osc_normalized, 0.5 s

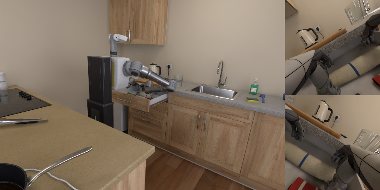R 635 -82 828, 30 13 -94, 95 -1 31, 71, tips 11 7 134, 25 95 136, 7 95 135, -11 95 131. L 636 95 827, 30 -13 -94, -95 0 -31, 72, tips 11 -7 134, 25 -95 135, 7 -95 135, -11 -95 132. Base. Camera -1046 -1164 1400, 77 57 -28, 61 -80 4

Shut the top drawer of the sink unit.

[-0.137, 0.002, 0.217, -0.002, 0.053, -0.001, -0.38, 0.000, 0.000, 0.000, 0.000, 0.000, 0.000, 0.000, 0.000, 0.000, 0.000, 0.000, 0.000, -0.137, 0.001, 0.218, 0.007, 0.047, 0.001, -0.38, 0.000, 0.000, 0.000, 0.000, 0.000, 0.000, 0.000, 0.000, 0.000, 0.000, 0.000, 0.000, 0.000, 0.000, 0.000]
